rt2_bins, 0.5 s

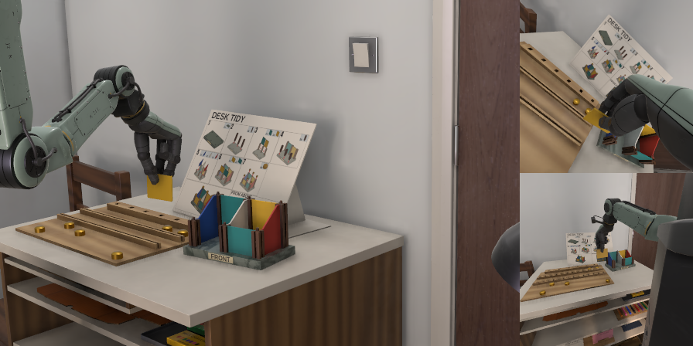R 324 415 173, 1 1 -100, 68 73 1, 0, tips 19 46 148, 31 64 150, 8 65 150, -14 52 68. Base. Camera 451 -1491 581, 6 98 -21, 100 -6 -4

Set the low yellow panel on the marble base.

0 193 76 115 129 128 141 255 128 128 128 128 128 128 128 128 128 128 128 128 128 128 128
